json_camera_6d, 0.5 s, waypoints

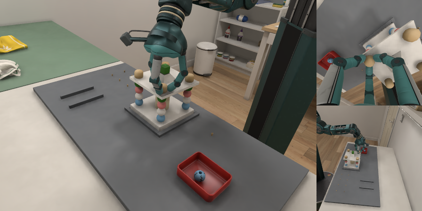R 12 -50 574, -6 83 56, 44 -48 76, 21, tips 0 -18 152, 17 10 152, -16 9 152. Base. Camera 429, 5 -83 -56
{"arm": {"position": [0.012, -0.050, 0.574], "rotation": [-0.897, -0.288, 0.335, 0.439, -0.485, 0.757], "gripper": 0.021, "thumb": [0.000, -0.018, 0.152], "index": [0.017, 0.010, 0.152], "middle": [-0.016, 0.009, 0.152]}, "base": [0.000, 0.000, 0.000]}

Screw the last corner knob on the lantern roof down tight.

{"arm": {"position": [0.011, -0.051, 0.574], "rotation": [-0.998, -0.058, -0.015, 0.020, -0.556, 0.831], "gripper": 0.033, "thumb": [0.000, -0.026, 0.152], "index": [0.023, 0.013, 0.152], "middle": [-0.023, 0.013, 0.152]}, "base": [0.000, 0.000, 0.000]}
